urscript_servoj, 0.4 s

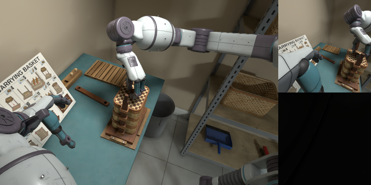R joints 71 37 -56 94 103 -101 -82, 601 -127 229, 0 -1 -100, -72 69 0, 22, tips 21 36 153, 34 80 155, 9 78 154. L joints 75 39 -57 74 110 -75 -17, 742 134 255, -47 -35 -81, -61 80 0, 119, tips 21 26 145, 30 -142 146, 5 -143 148. Torso joints 541. Base. Camera 487 456 795, 10 -71 -69, -95 -28 15
servoj([1.2460, 0.6532, -0.9815, 1.6372, 1.8013, -1.7660, -1.4262]) # right
rq_move(207) # right
set_thumb([0.021, 0.036, 0.153]) # right
set_index([0.034, 0.080, 0.155]) # right
set_middle([0.009, 0.078, 0.154]) # right
servoj([1.3111, 0.6756, -1.0028, 1.2848, 1.9227, -1.3028, -0.2915]) # left
rq_move(0) # left
set_thumb([0.021, 0.026, 0.145]) # left
set_index([0.030, -0.142, 0.146]) # left
set_middle([0.005, -0.143, 0.148]) # left
set_torso([0.541])
set_base([0.000, 0.000, 0.0000])

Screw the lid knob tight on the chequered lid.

servoj([1.1689, 0.7568, -0.9252, 1.7644, 1.7207, -1.5003, -1.0418]) # right
rq_move(243) # right
set_thumb([0.023, 0.047, 0.150]) # right
set_index([0.033, 0.072, 0.153]) # right
set_middle([0.009, 0.074, 0.153]) # right
servoj([1.3088, 0.6745, -1.0037, 1.2822, 1.9230, -1.3026, -0.2933]) # left
set_thumb([0.022, 0.026, 0.145]) # left
set_middle([0.006, -0.142, 0.148]) # left
set_base([0.000, 0.000, 0.0002])
